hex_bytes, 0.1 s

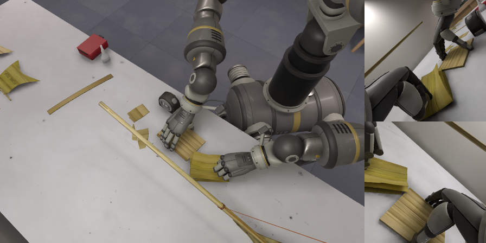R 6 705 335, 0 100 -4, -69 -3 -73, 81, tips 11 -10 103, 17 87 105, 3 88 105, -11 87 102, -23 89 84. L 114 698 232, -41 91 -7, 90 41 15, 0, tips 18 -37 67, 16 -34 101, 5 -36 62, -8 -33 55, -18 -32 50. Camera 1466, 1 87 49, 100 -1 0

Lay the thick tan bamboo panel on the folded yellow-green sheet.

80C8017FE80080080020081780380480080080080080080080080080080180D800800800800800800800FFF800800800800800800800800800800800800800800800
